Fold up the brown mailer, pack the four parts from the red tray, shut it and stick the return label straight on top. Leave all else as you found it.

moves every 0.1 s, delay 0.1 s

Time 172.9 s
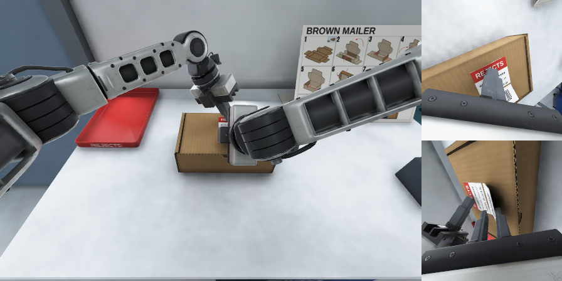C546 R514586333488570570498571429015e586518296 L517588353547588499575459448000e438545306 E500545

hold
R501495498
R501491496
R502488494
R502487493
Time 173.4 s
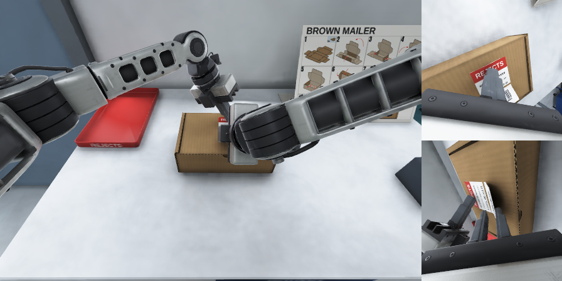C546 R514584332488570570498571429015e587517296 L517588353547588499575459448000e438545306 E500545

R502485490
R505485488
R522487491 L500501500
R539491496 L500497500
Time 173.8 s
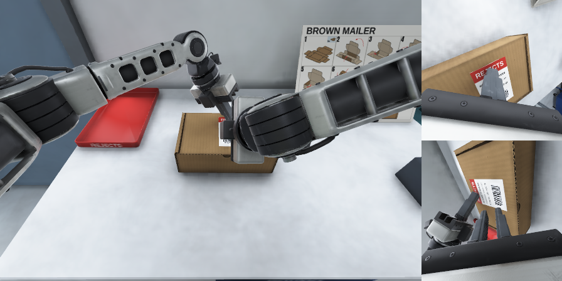C546 R515578328488570571498571429015e589513294 L517588353547588499575459448000e438545306 E500545

R547492500e548499465 L500492500
R548492503e548501459 L500488497
R546491508 L499491482
R546491512 L499496468
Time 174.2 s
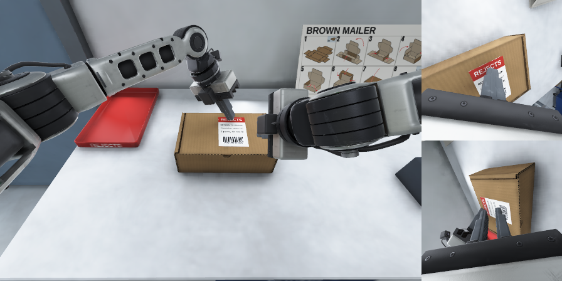C546 R533573327488570571498571429015e608513279 L517586352547588498575459448000e438543306 E500545

R545489515 L500504474
R545489515 L500510490
R546490515 L500514499
R543491514 L500511500
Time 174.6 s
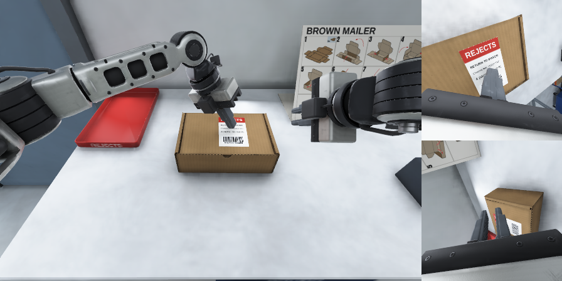C546 R552569332488570570498571429015e622518261 L517586343547588499575460448000e431545304 E500545

R526494509 L500497500
R509498504 L500486497
L500485482e490491499
L499493468e484496497
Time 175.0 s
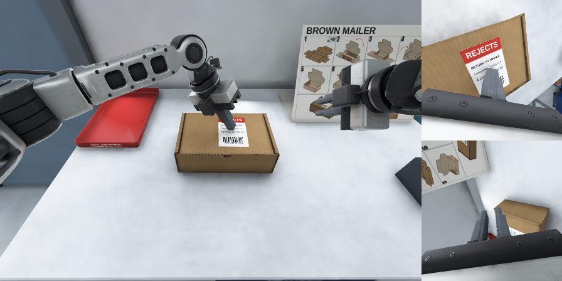C546 R564567336488570570498571429015e626523251 L517586343547588498575459448000e431545304 E500545

R500500499e500497499 L499504475e487501497
L500511490
L500514499
L500511500
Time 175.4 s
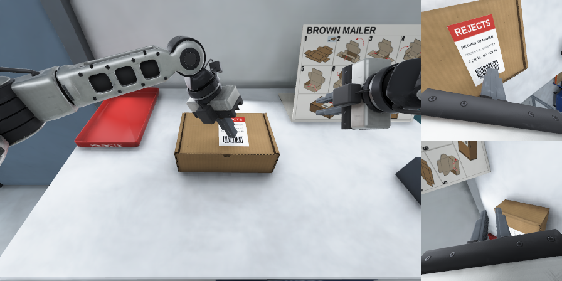C546 R564566336488570570498571429015e626521251 L516586334547588499575460448000e426544303 E500545

L500495501
L500480501
L501481500
hold
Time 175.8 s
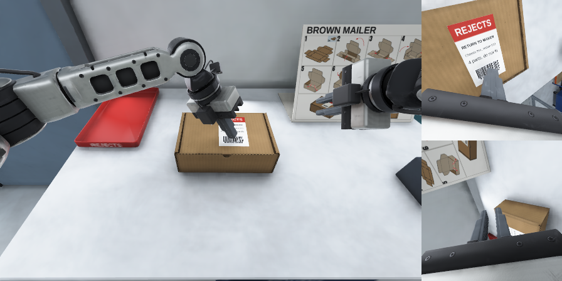C546 R564566336488570570498571429015e626521251 L516584334547588499575459448000e426544303 E500545

hold
hold
R500500500500500500540 L490486501500500500540
R500500500500500500540 L479474501500500500540
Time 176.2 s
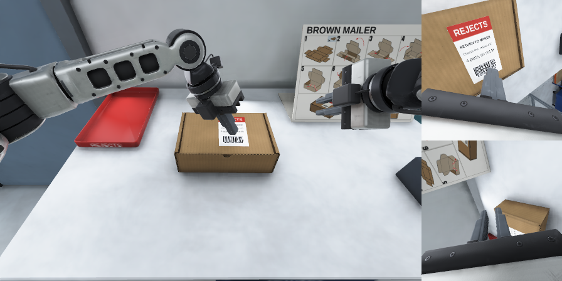C546 R564566336488570570498571429015e626521251 L517583334547588498575459448000e426543304 E500545

R499500500500500500540 L466476502500500500540
R500500500500500500518 L458486501500500500526
L453491502e464496484
L453492501e466495483
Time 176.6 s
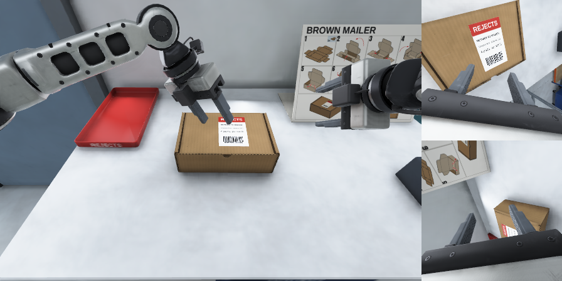C546 R564566336488570570498571429066e626521251 L504574335547588499575459448066e416540300 E500545

L454492501
L454492502
L453492502
L453492501
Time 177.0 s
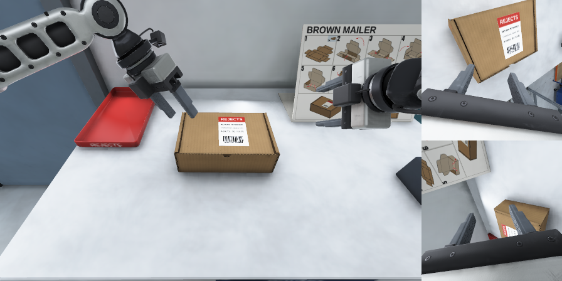C546 R564566336488570570498571429066e626521251 L484570336547588499575459448066e402538293 E500545

L453492501
L456492502
L473495501e488495488
L491498501
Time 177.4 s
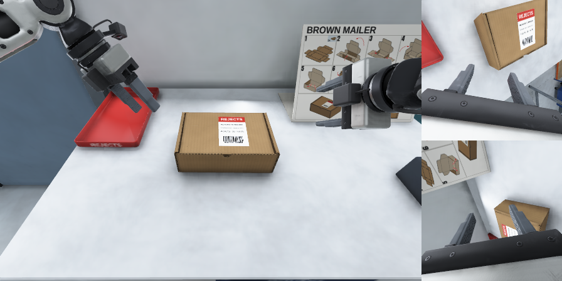C546 R564566336488570570498571429066e626521251 L464567336547588499575459448066e393538285 E500545

hold
hold
hold
hold
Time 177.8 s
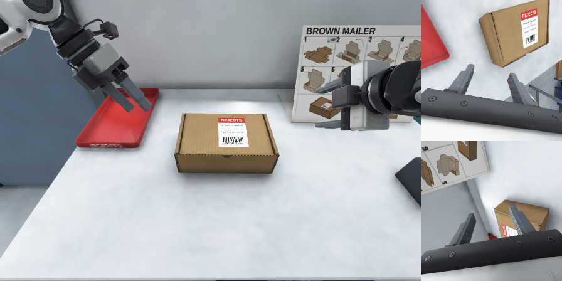C546 R564567336488570570498571429066e626522251 L462567337547588499575459448066e392537284 E500545

L500500500
hold
hold
hold
